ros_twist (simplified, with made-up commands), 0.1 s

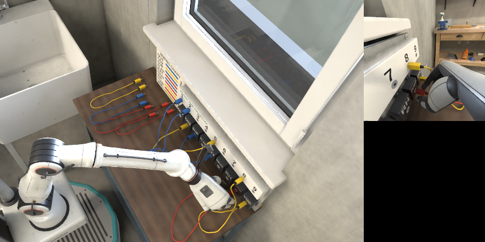R 697 -404 75, 61 -4 -79, -7 -100 0, 11, tips 21 43 177, 22 89 178, 9 62 104, -14 57 93, -30 56 84. Base. Camera 226 -631 1248, 35 43 -83, 83 -56 7

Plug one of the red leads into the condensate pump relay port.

twist: {linear: {x: -0.040, y: -0.008, z: -0.021}, angular: {x: 0.01, y: -0.09, z: 0.09}}
gripper: {position: 0.011}
thumb: {thumb_x: 0.000, thumb_y: 0.000, thumb_z: 0.000}
index: {index_x: 0.000, index_y: 0.000, index_z: 0.000}
middle: {middle_x: 0.000, middle_y: 0.000, middle_z: 0.000}
ring: {ring_x: 0.000, ring_y: 0.000, ring_z: 0.000}
little: {little_x: 0.000, little_y: 0.000, little_z: 0.000}
cmd_vel: {linear: {x: 0.000, y: 0.000}, angular: {z: 0.00}}
